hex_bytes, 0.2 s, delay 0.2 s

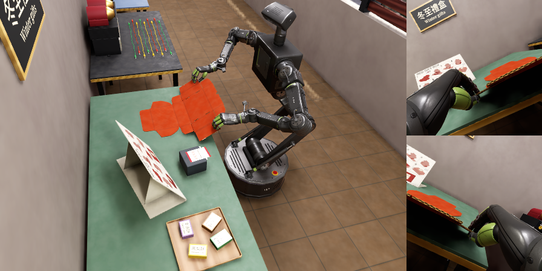R -20 1112 1724, -52 77 -38, -76 -62 -20, 1, tips 16 37 124, 21 52 126, 4 53 125, -13 52 122, -28 49 109. L 105 1115 1286, -64 76 11, 77 61 21, 1, tips 16 -40 124, 21 -56 125, 4 -57 125, -13 -56 122, -27 -53 109. Base. Camera 1198, 2 68 73, 100 -3 0

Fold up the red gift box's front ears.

81B84E78D9BF7FE878FFF8008008008008008008008008007FD7F87EF8008008008197A278E6407F3795FFF800800800800800800800800800800800800800800800800800800
